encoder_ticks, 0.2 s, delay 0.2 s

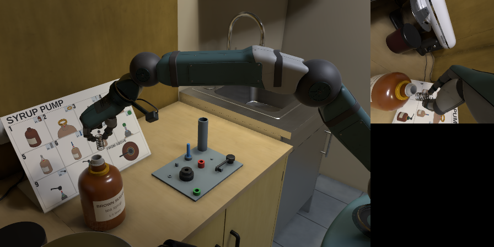R joints -35 35 59 41 -42, 658 404 1063, 43 -19 -88, 39 92 -1, 5, tips 15 33 124, 15 61 125, 7 44 63. Torso joints 507. Camera -4 781 1500, 61 -64 -48, -72 -69 0
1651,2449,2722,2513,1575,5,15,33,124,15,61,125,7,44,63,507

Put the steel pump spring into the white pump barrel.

1636,2466,2712,2501,1579,0,16,42,122,17,52,123,7,44,63,507
